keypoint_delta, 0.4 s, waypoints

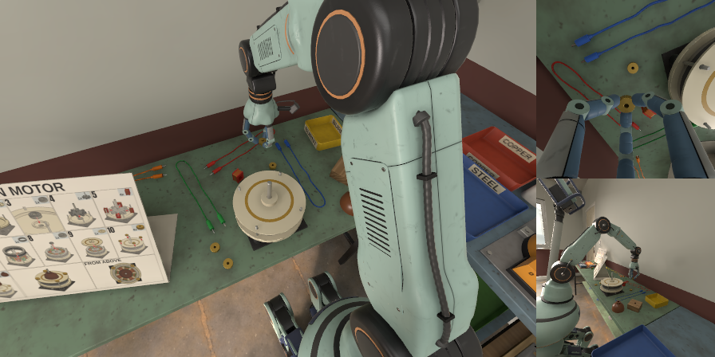R -18 506 501, 0 100 -1, -49 -1 -87, 19, tips 0 -17 146, 16 9 146, -14 9 146. Base. Head -25 55. Camera 623, 0 82 57, 100 0 0

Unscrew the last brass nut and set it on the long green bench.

R489577523496499483500499518t500511495i482490490m514493492 B500500500 E499500
